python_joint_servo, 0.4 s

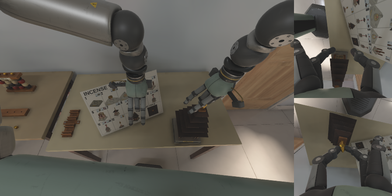R joints 132 47 -121 130 -70 22 58, 413 -208 329, -1 6 -100, -37 93 5, 7, tips 0 -14 145, 23 84 143, 0 10 146, -23 78 145. L joints 118 23 -107 124 -71 18 15, 405 68 304, 0 0 -100, 100 8 0, 39, tips 0 30 145, 23 -102 129, 0 -27 146, -23 -98 133. Torso joints 805. Base. Camera 127 6 741, 57 5 -82, 9 -100 0
right.servo_j([2.300, 0.820, -2.110, 2.276, -1.222, 0.392, 1.019])
right.gripper.move(0.007)
right.move_thumb(0.000, -0.014, 0.145)
right.move_index(0.023, 0.084, 0.143)
right.move_middle(0.000, 0.010, 0.146)
right.move_ring(-0.023, 0.078, 0.145)
left.servo_j([2.064, 0.405, -1.867, 2.167, -1.237, 0.321, 0.255])
left.gripper.move(0.039)
left.move_thumb(0.000, 0.030, 0.145)
left.move_index(0.023, -0.102, 0.129)
left.move_middle(0.000, -0.027, 0.146)
left.move_ring(-0.023, -0.098, 0.133)
torso.move(0.805)
base.move(0.000, 0.000, 0.000)

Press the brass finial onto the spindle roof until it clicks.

right.servo_j([2.293, 0.823, -2.113, 2.277, -1.219, 0.382, 1.018])
right.gripper.move(0.000)
right.move_thumb(0.000, -0.002, 0.139)
right.move_index(0.023, 0.088, 0.140)
right.move_middle(0.000, -0.008, 0.137)
right.move_ring(-0.023, 0.077, 0.145)
left.move_thumb(0.000, 0.029, 0.145)
left.move_index(0.023, -0.103, 0.128)
left.move_middle(0.000, -0.028, 0.146)
left.move_ring(-0.023, -0.102, 0.129)
